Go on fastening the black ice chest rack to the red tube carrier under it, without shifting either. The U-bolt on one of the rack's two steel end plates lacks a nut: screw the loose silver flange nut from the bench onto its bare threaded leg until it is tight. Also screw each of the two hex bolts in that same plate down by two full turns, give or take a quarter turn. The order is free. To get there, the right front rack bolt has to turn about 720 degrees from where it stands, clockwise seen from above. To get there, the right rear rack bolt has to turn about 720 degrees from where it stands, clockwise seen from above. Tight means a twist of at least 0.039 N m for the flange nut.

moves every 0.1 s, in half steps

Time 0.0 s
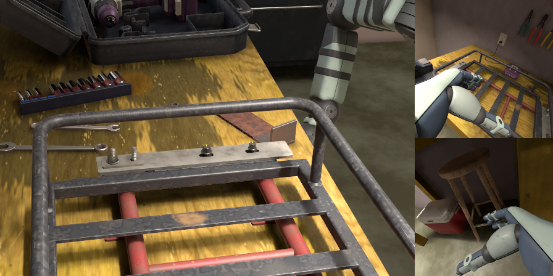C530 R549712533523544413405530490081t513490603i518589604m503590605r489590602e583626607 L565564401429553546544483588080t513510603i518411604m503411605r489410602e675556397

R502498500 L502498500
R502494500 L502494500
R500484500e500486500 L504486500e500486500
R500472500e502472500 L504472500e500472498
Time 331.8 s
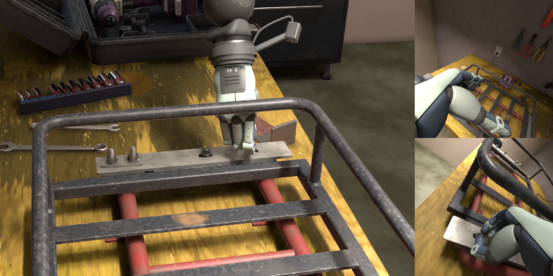C530 R523624459520598505487508401002t515529590i516549592m506536562r492534555e548527520 L565531400429553546544483588080t513510603i518411604m503411605r489410602e675523397

R502500502500504500500t500502500i500495500
Rt500503500i500501500
Rt500504500i500501500
Rt500503498i501495498
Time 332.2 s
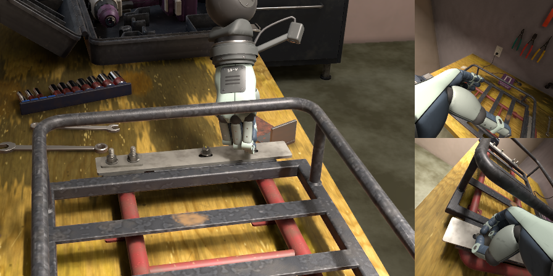C530 R523624459520598505485508402000t515530591i515547592m506536562r492534555e549527520 L565532400429553546544483588080t513510603i518411604m503411605r489410602e675523397

Rm500500499r500500499
R500500502500508500500i501493497m500500498r500500498
R502500504500516500500t501504498
R502498506500518500500i501494497m500500498r500500498
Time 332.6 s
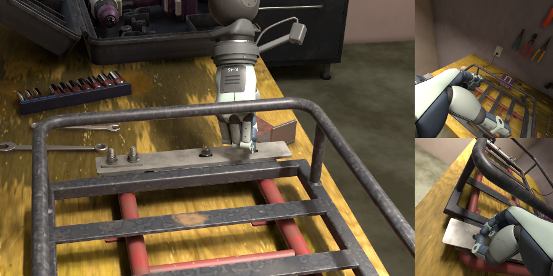C530 R523624459520598504479508403000t514530590i515546592m506536560r492534554e549526520 L565532400429553546544483588080t513510603i518411604m503411605r489410602e675523397

R502498506500516500500t501506497i501493496
R502500506500510500500t501506497
Rt502507496i502492495m500500499
Ri502491495r500501499
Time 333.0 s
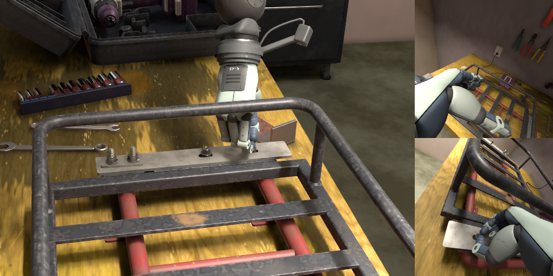C530 R523624459520598502472508404000t514530590i515547592m506536559r492534553e550525520 L565532400429553546544483588080t513510603i518411604m503411605r489410602e675523397

Rt502508496i502490494
R504498504m500500499
Rt501509495i501489493r500500499
hold
Rt501510494i501488492
hold
Rt502511493i502487491m500500499
hold
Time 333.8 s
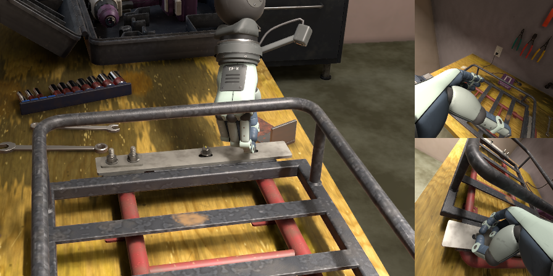C530 R523624459521598502471508405000t515531590i517547592m506536557r492535551e550525520 L565532400429553546544483588080t513510603i518411604m503411605r489410602e675523397

Rt502513493i502486491r500500499
hold
Rt503514492i503485490m500501499
Ri504484489
Rt504515491i504484488
hold
Rt504516490i504483487m500500499r500501499
hold
Rt504517489i504482486
hold
Rt504518488i504481485
hold
Rt504519487i505480484m500500499r500500499
hold
Rt504520486i505479483
hold
Rt505521484i506478481
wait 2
Rt505523483i506477480m500500499r499500499
hold
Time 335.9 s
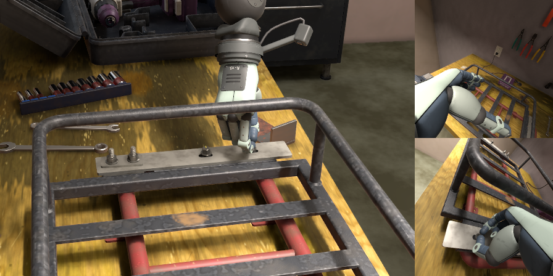C530 R523624459521598502472508404000t514531591i515547593m506537554r491536548e550525520 L565532400429553546544483588080t513510603i518411604m503411605r489410602e675523397

Rt505523482i506477478r500501499
hold
hold
hold
R502500504
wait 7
R502500504500512500500
R502500504500522500500
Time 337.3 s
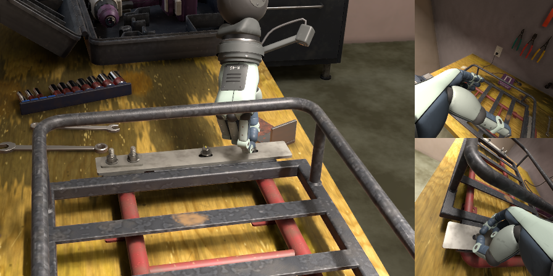C530 R523624459521598501466508406000t514531591i516547593m506537553r492537547e550525520 L565532400429553546544483588080t513510603i518411604m503411605r489410602e675523397

R502500504500516500500
hold
hold
R502500504500510500500
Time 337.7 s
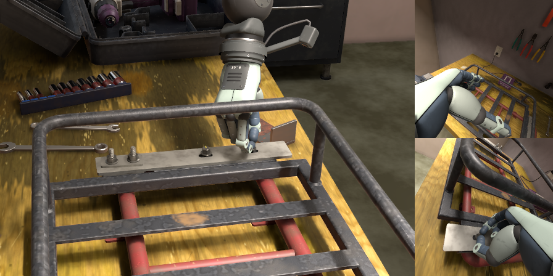C530 R523624459521598500461508408000t513531591i516547593m506537553r492537547e551524520 L565532400429553546544483588080t513510603i518411604m503411605r489410602e675523397

R502500504500518500500
R502500504500514500500
hold
hold
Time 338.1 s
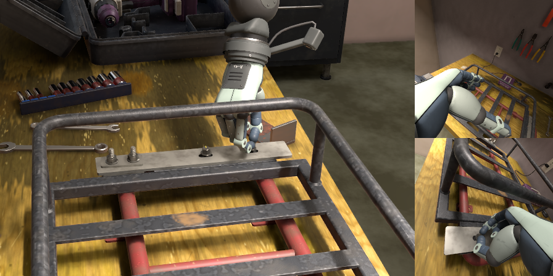C530 R523624459521598498454508412000t513531591i516547593m506537553r492537547e552523520 L565532400429553546544483588080t513510603i518411604m503411605r489410602e675523397

R502500504500510500500
R502500504500518500500
R502500504500514500500
hold
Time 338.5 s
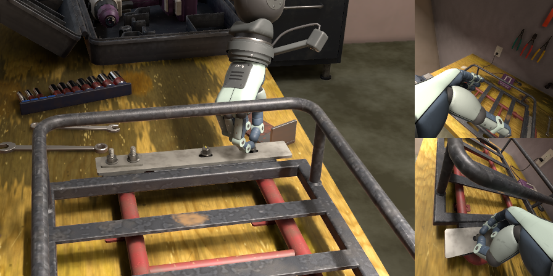C530 R523624459520598496446508416000t512531590i516547593m506537553r492537547e553522520 L565532400429553546544483588080t513510603i518411604m503411605r489410602e675523397

Rt508523482m500501499
hold
R502500504500502500500
R502500504500512500500
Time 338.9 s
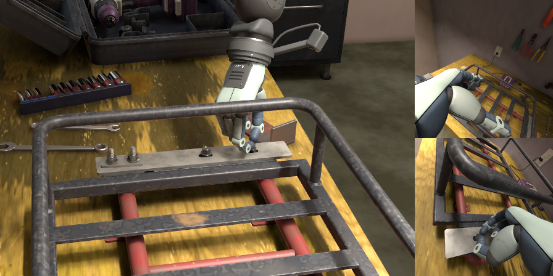C530 R523624459521598496445508417000t512531591i516547593m506538553r492537547e553522520 L565532400429553546544483588080t513510603i518411604m503411605r489410602e675523397

R502500504500522500500
R502500504500516500500
hold
hold
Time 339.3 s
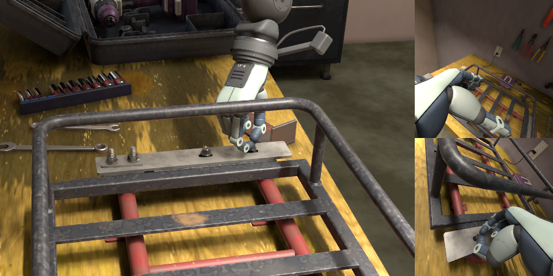C530 R523624459520598494438508422000t512531591i516547593m506538553r492537547e554521519 L565532400429553546544483588080t513510603i518411604m503411605r489410602e675523397

R502500504500514500500
R502500504500526500500
R502500504500528500500
R502500504500528500500
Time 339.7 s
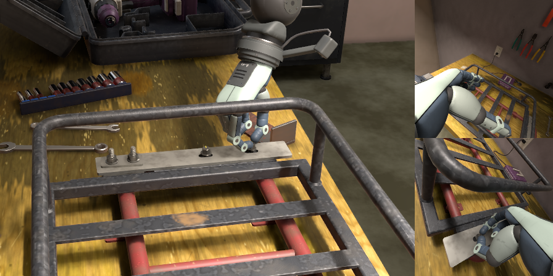C530 R523624459519598491426508433000t512531591i516547593m506538553r492537547e556520517 L565532400429553546544483588080t513510603i518411604m503411605r489410602e675523397

R502500504500530500500
R502500504500530500500
R502500504500528500500
R502500504500526500500
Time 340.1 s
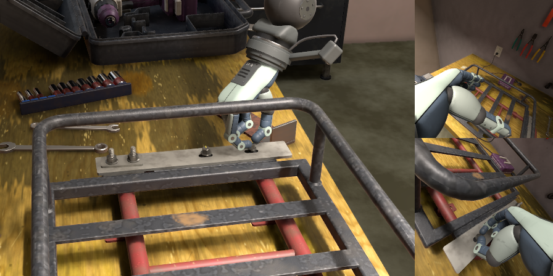C530 R523624459516598487414508450000t512531591i516547593m506538553r492537547e560518514 L565532400429553546544483588080t513510603i518411604m503411605r489410602e675523397

R502500504500518500500
hold
hold
R502500504500512500500t509523482i506476477
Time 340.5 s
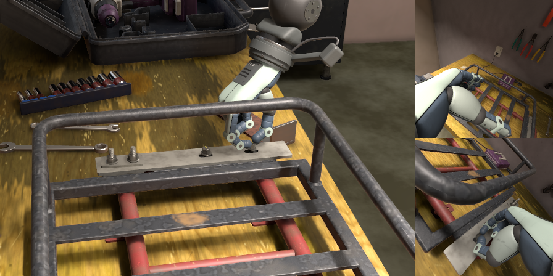C530 R523624459516598486411508456000t512531591i516547593m506538553r492537547e561518512 L565532400429553546544483588080t513510603i518411604m503411605r489410602e675523397

R502500504500524500500
R504500504500530500500
R504500504500530500500
R504500504500528500500
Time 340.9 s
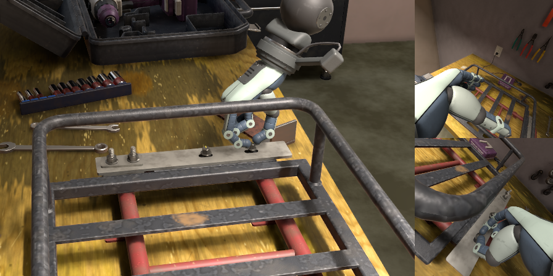C530 R523624459512598483403508476000t513531591i516547593m506538553r492537547e565518508 L565532400429553546544483588080t513510603i518411604m503411605r489410602e675523397

R504500504500528498500
R504500504500530498500
R504500504500528500500
R504500502500518500500
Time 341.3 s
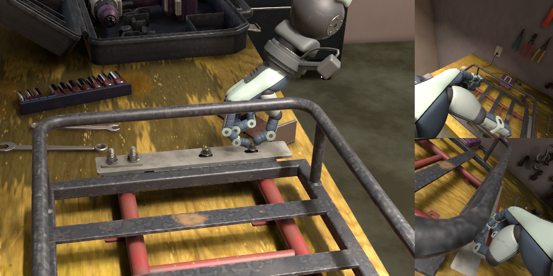C530 R523624459509598481400508494000t514531591i516547593m506538553r492537547e568518504 L565532400429553546544483588080t513510603i518411604m503411605r489410602e675523397

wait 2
Rt507519488i504481484
Rt502507497i501492496
Rt500499500i500501500
hold
Rt500498500i500501500
